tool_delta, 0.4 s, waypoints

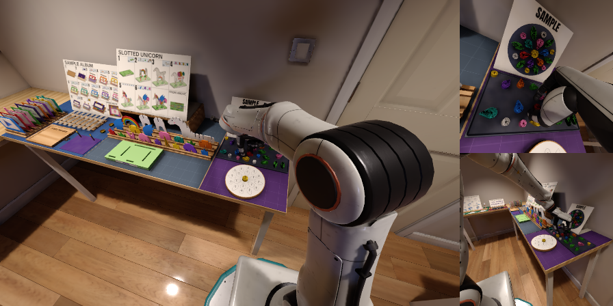R 82 583 591, -1 100 0, 64 0 77, 14, tips 22 42 177, 22 91 178, 9 62 105, -14 57 94, -30 56 84. Camera 611, 0 71 70, 100 0 0

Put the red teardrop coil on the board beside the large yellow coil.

R485500502500500500501t500500500i500500500m500500500r500500500l501500500
